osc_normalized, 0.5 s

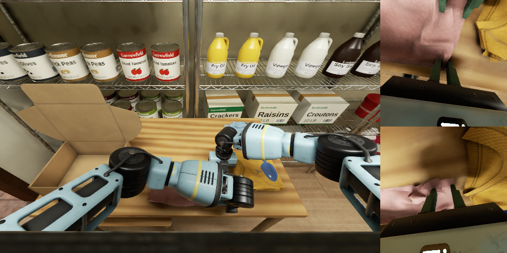R 432 -131 816, -22 4 -97, -1 -100 -4, 34. L 319 -133 815, 22 4 -98, -2 -100 -5, 15. Base. Head 0 44. Camera 104 0 1439, 72 0 -69, 0 -100 0

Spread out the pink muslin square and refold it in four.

[0.001, -0.020, 0.000, 0.000, 0.000, 0.000, 0.38, 0.000, 0.000, 0.000, 0.000, 0.000, 0.000, 0.72, 0.000, 0.000, 0.000, 0.000, 0.000]
